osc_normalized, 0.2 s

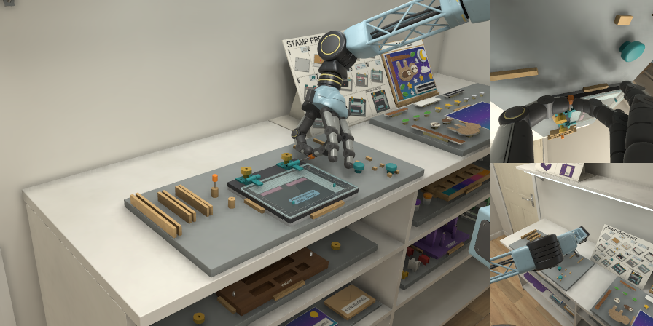R 737 166 903, -38 41 -83, -92 -29 27, 4, tips 0 -16 158, 30 95 176, 0 12 160, -30 96 176. Base. Camera -283 802 1439, 83 -37 -43, -39 -92 3

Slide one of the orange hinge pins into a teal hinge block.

[-0.008, 0.009, -0.004, 0.000, 0.000, 0.000, 1.00, 0.000, 0.000, 0.000, 0.000, 0.000, 0.000, 0.000, 0.000, 0.000, 0.000, 0.000, 0.000, 0.000, 0.000, 0.000]
